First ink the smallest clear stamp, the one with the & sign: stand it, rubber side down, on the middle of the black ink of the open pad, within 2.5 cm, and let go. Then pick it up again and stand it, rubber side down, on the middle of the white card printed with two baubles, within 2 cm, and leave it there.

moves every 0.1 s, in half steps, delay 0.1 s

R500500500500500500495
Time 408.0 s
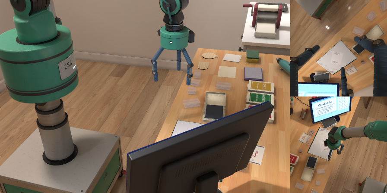C532 R522652534500600500531500595128e440490577

R502502499499502498500
R503504497497506497480
R507506496498512494500
R515510492496520490473
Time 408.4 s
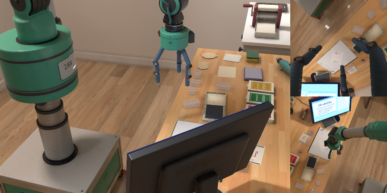C532 R522653534502600499534501594108e440490577

R519514488495526486500
R521516484494530481473
R522518483494532481500
R524518482496532480483
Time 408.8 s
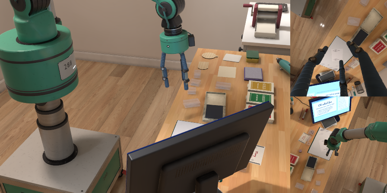C532 R527656531512599494552499585070e439491577

R527518482496532480500
R522516483497532479500
R524516485499532477500
R524516482499532477500
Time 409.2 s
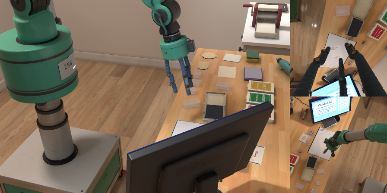C532 R532661528524596488571491570060e439494576

R523516480499532477500
R521516482500532476500
R521514482502532475500
R522518483502530475500
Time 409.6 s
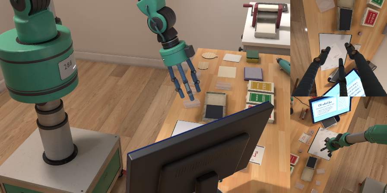C532 R537664524536591481583478551060e440496576

R524518482502530475500
R521516482504528475500
R521516482506528473500
R521516482506528473500
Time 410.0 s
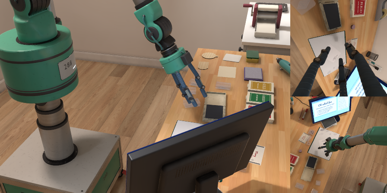C532 R542668520547585475587462531060e442501574

R520516483507528472500
R518516481507526472500
R517518483507526472500
R520518483509526471500
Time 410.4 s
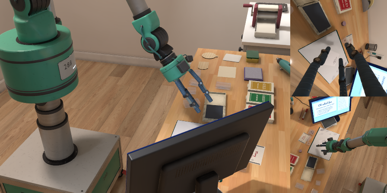C532 R546672516557576469582443510060e444507572

R520516483509524471500
R518516481509522471500
R518520484510522470500
R520518483512522468500
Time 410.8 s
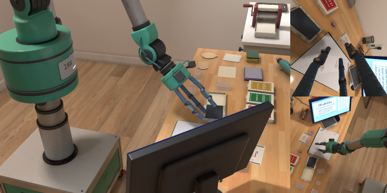C532 R550676512566566463568427492060e447514570

R518520481510518470500
R521520479509512471500
R523526480506502471500
R527528479499492469500
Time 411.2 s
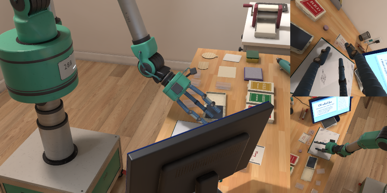C532 R555680508574554460549416478060e451524566

R527528479495486473500
R524528482492482475500
R519520486491484481500
R512516492492488488500
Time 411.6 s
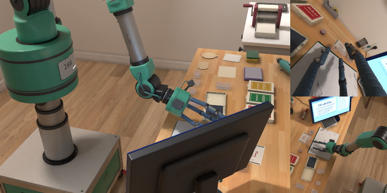C532 R560686504587537467534407485060e455539557

R507504496
R502504499497498497500
hold
hold
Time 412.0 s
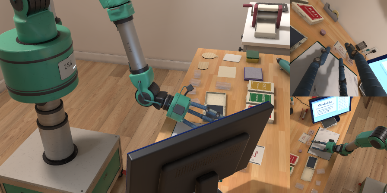C532 R562687503589532469531405490060e455545554

R502500499500500500497
R506504498
R510510494500498500496
R519516491500496500500
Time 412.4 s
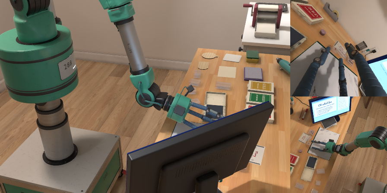C532 R563688502589532469531405490060e456546554

R526520488500496500500
R532524488500496500497
R530524489500496500494
R526518490
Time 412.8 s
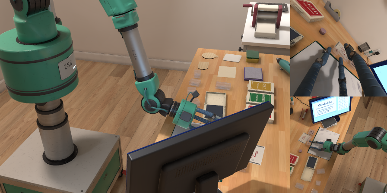C532 R569693500590532472531405491050e458552551

R520512493
R513508497
R507506496
hold
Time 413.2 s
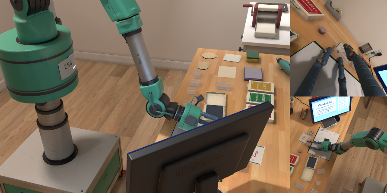C532 R573696499591532473531405491050e461556550

R500500500
R498500501500500500484
hold
R500500500
Re523486487
Re524484485
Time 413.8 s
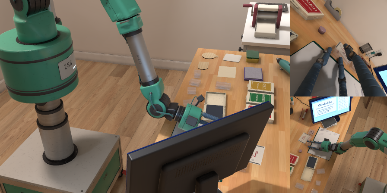C532 R573696498591532473531405491045e461557550

hold
hold
hold
R500492500500500500507
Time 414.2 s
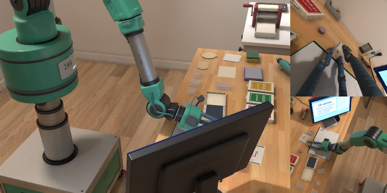C532 R573696498591532473531405491037e463556548

R500484500
R498474504503502503500
R495468507505506506500
R491464511506510510500
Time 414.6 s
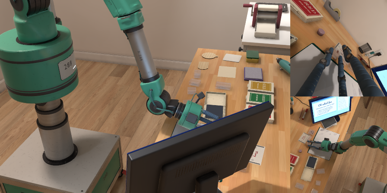C532 R573692499590534472532406489037e463552549

R486466518509512516500
R480470526510516523500
R477474531511518528500
R477482534511516530500
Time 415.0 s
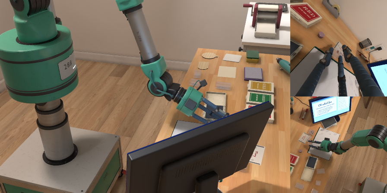C532 R569685503581547466542412480037e461538556

R474488534512512532500
R472494535513506533500
R472498535515502535500
R472502535518500535500
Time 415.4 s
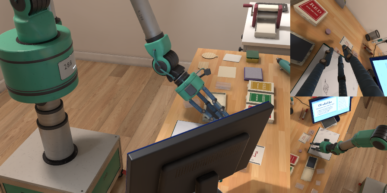C532 R563683511566567465559425469037e459524565

R474502534520498535500
R472504535519498537500
R472506535518496535500
R474506537518496535500
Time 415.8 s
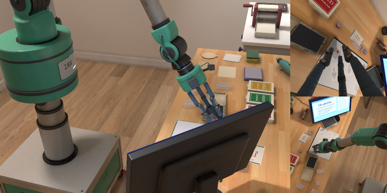C532 R557684518547585476575447461037e458516568

R472504535518498535500
R472504535518498535500
R471504534518496535500
R471508534518496535500
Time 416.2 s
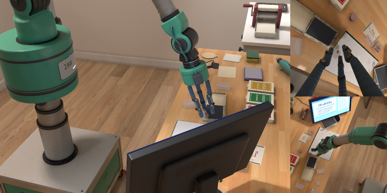C532 R551685525525596488586472458037e461513569

R472506535518498535500
R471506536516498536500
R471510536516496536500
R472516535516496534500
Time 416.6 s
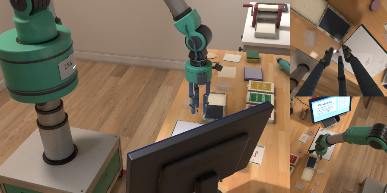C532 R545686533500600500591500458037e467516569

R471520534516496534500
R474524531514498531500
R478524527511498525500
R485520519509498519500
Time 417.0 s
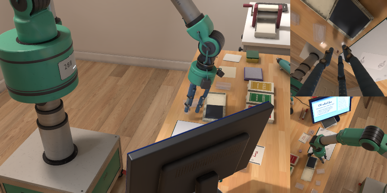C532 R539691540477597510589525461037e475524568

R491512511505498512500
R494506505502500506500
hold
hold
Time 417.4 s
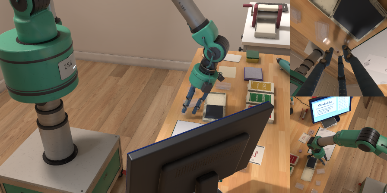C532 R538693542470595513587533463037e479530567

hold
R500502500
R500506500
R500510500
R500512500
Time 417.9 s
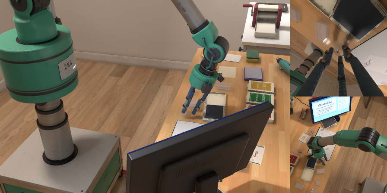C532 R538694542470595513587533463037e479531567

R500510500
R500506500500500500516
hold
hold
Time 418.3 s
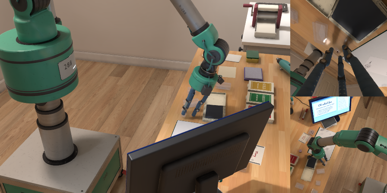C532 R538696542470594513587533463037e480532566

hold
hold
hold
hold
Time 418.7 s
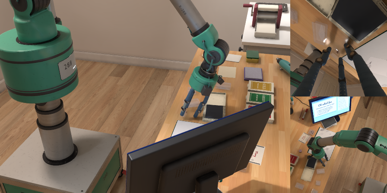C532 R537696542470594513587533463053e480532566

hold
R500498500499500496500
R500498500495500491500
R497496500492500485500
R498498501491500478500
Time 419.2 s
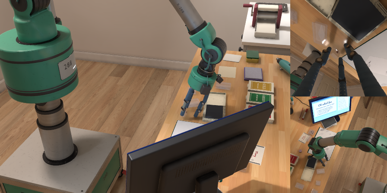C532 R538696542474596511588528462053e479531567

R498496501489500472500
R496494501487500467500
R496494501485500465500
R496494501485500465500
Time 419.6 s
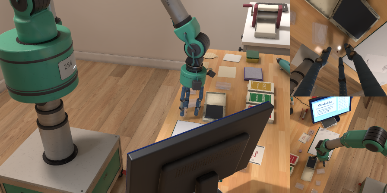C532 R537695542495600502592505461053e471521570

R497496503485500465500
R496496501485500465500
R496496501485500465500
R496496501487500467500
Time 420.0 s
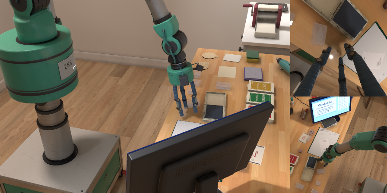C532 R536694543521597491590477462053e461513574

R494496502485500465500
R494496502485500465500
R494498505485500465500
R494498502485500465500e491518505
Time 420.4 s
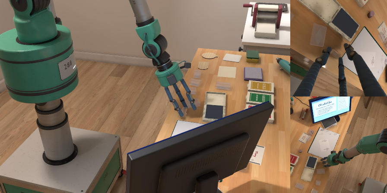C532 R535694543544588481581452466053e455512577

R494500502485500465500
R496500501485500465503
R494498502485500465500
R494500502485500465500
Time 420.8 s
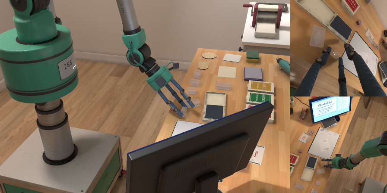C532 R534693544565571473566430472053e453517578

R494502502484500464500
R494502502484500464500
R494502502485500465500
R493502501485500465500
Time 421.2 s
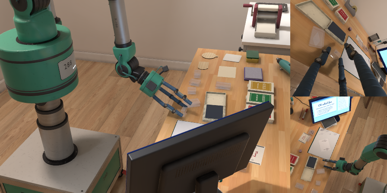C532 R533693544580549466546413481056e454529577

R494502502484500464500
R494502502484500464500
R494504502488500468500
R496504501489500472500
